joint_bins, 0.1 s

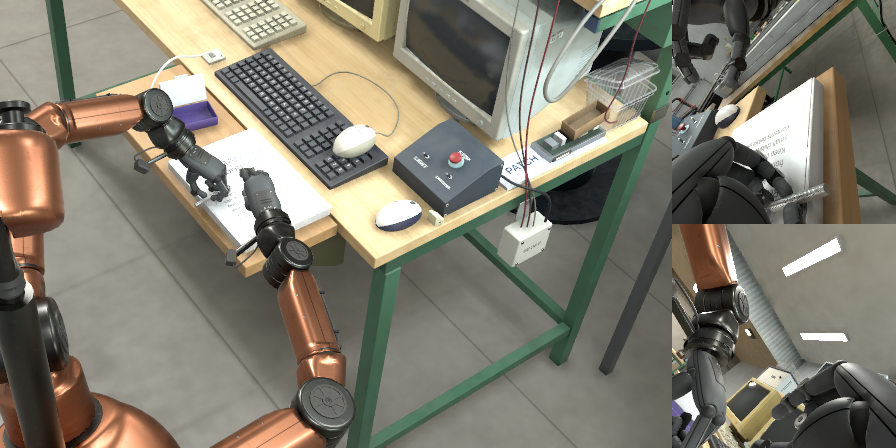R joints 5 102 79 74 8 3 -113, 523 338 116, 24 83 -51, 14 49 86, 12, tips 13 22 105, 13 56 105, 5 37 62, -8 33 55. L joints 68 50 54 75 -16 56 -80, 500 423 18, 6 -7 -100, -62 78 -9, 2, tips 14 -28 90, 16 -48 92, 6 -37 62, -8 -34 55. Torso joints 97. Camera -230 -808 1399, 46 54 -71, 80 -59 8

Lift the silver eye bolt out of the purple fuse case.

128 128 128 128 128 128 128 39 128 128 128 128 128 128 128 128 128 128 128 128 128 128 128 128 128 128 128 0 129 124 126 129 132 126 128 128 126 128 128 126 128
